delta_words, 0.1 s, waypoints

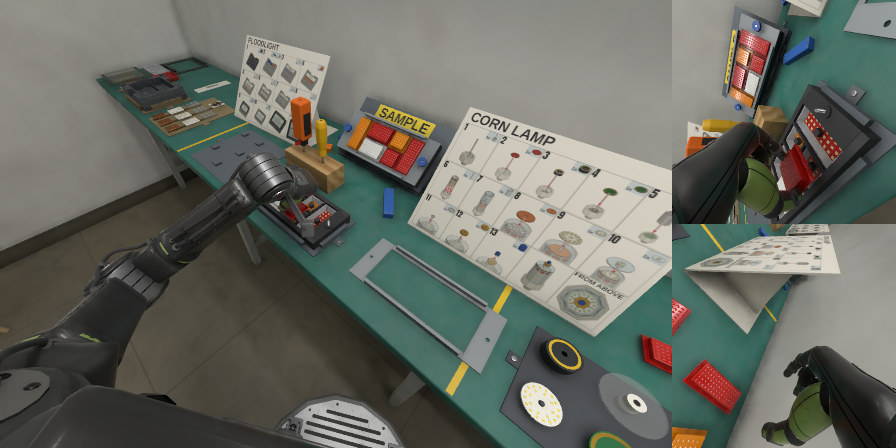R 755 358 206, 31 92 25, -62 -1 79, 45, tips 15 6 125, 15 88 126, 6 43 74, -10 40 66, -21 39 59. L -105 433 457, -40 85 34, -71 -4 -71, 25, tips 15 -18 124, 15 -72 125, 6 -45 63, -10 -43 56, -22 -41 51. Base. Head 12 48. Camera 510, 0 74 67, 100 0 0

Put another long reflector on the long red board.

R down 31 tipaway 0 close 1t500500500i500500500m500500500r500500500l500500499 L away 1 tipaway 0 close 14t502482497i502518496m500500500r500500500l501501501 B500499500
